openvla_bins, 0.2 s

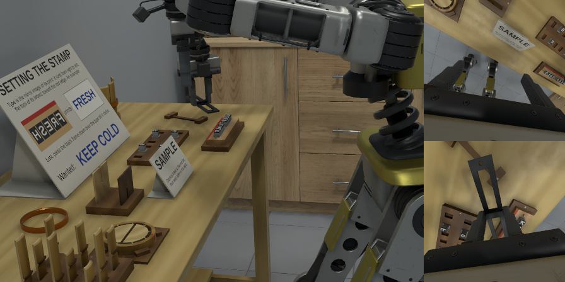R -30 -115 1972, 6 94 35, 92 -19 35, 33. L -55 -143 1483, 6 94 34, -5 -34 94, 110. Base. Camera 1427, -6 -94 -34

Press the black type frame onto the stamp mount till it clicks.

138 133 112 129 155 138 47 128 128 128 128 128 128 255 128 128 128
